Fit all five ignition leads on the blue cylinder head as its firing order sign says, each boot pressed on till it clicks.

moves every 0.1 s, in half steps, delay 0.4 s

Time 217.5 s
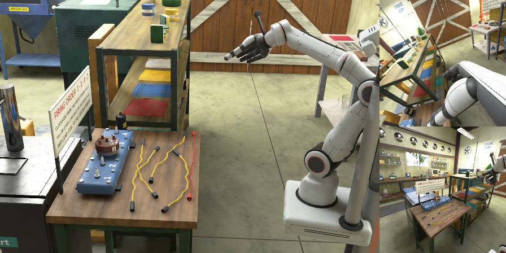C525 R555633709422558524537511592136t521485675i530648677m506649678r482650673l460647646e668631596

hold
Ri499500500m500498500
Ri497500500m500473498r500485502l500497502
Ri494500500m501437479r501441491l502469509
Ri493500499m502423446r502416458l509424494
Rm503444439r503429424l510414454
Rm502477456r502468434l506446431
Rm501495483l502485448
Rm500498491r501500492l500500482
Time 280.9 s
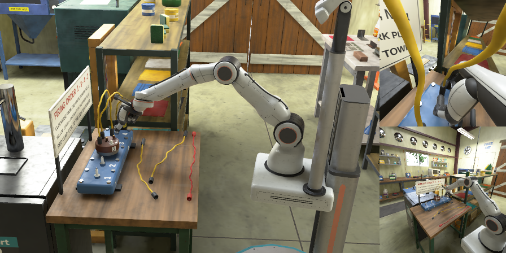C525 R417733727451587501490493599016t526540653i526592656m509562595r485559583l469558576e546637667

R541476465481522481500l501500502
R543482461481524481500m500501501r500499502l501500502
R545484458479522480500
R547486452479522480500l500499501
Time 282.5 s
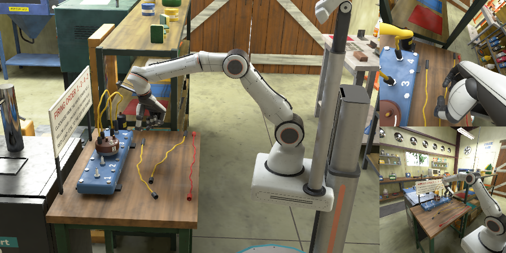C525 R458721689487596474552529580016t524540654i525593657m508562605r486557594l469555585e553627657

R560514432479524480500
R560516432479522480500
R557516433479522480500
R555518434479522480500
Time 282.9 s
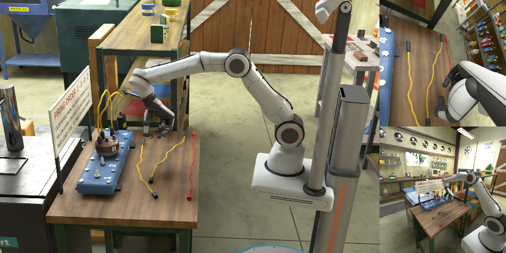C525 R472723674494592461570531564016t524540654i525593657m508562605r486557594l469555585e554626656

R557518435477524479500
R555520438477524479500
R551522441478524482500
R547524444480522483500
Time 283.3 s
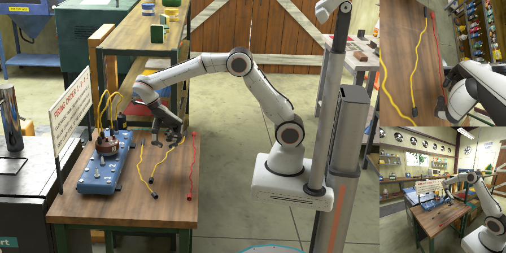C525 R484726658499586449584529546016t524540654i525593657m508562605r486557594l469555585e556624655

R546524443479522480500
R541526447479524480500
R539528451479524480500
R538530452478524482500
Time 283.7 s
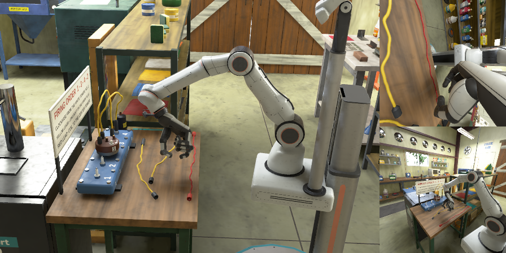C525 R496730643500578437594522526016t524540654i525593657m508562605r486557594l469555585e557623656

R535532455480522483500
R530534459484516487500
R522530466490510493500
R513518480
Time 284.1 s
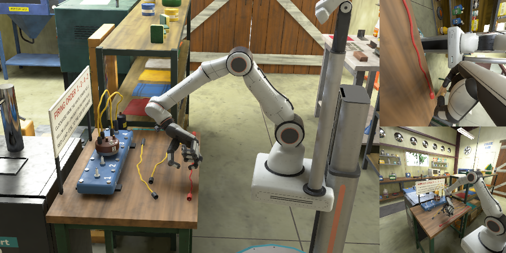C525 R504735631498568426599510506016t524540654i525593657m508562605r486557594l469555585e556625657

hold
R504498502500500500500
hold
hold
